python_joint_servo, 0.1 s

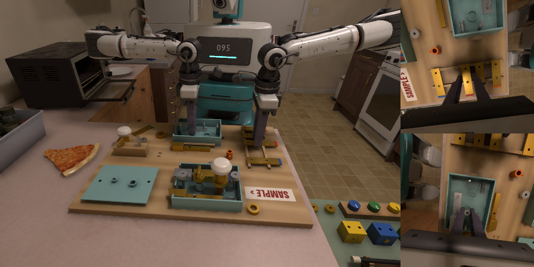R joints 99 29 -91 119 98 -89 -8, 350 -71 949, 0 1 -100, 99 13 0, 17. L joints 115 42 -110 122 104 -78 -6, 364 153 945, 0 0 -100, -99 -14 0, 32. Torso joints 342. Base. Camera 968 95 1331, -83 -18 -53, -22 98 0
right.servo_j([1.723, 0.502, -1.589, 2.069, 1.715, -1.547, -0.137])
right.gripper.move(0.017)
left.servo_j([2.005, 0.730, -1.925, 2.136, 1.821, -1.355, -0.110])
left.gripper.move(0.032)
torso.move(0.342)
base.move(0.000, 0.000, 0.000)

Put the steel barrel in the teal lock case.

right.servo_j([1.724, 0.497, -1.590, 2.068, 1.715, -1.550, -0.135])
right.gripper.move(0.032)
left.servo_j([1.997, 0.727, -1.933, 2.137, 1.805, -1.348, -0.101])
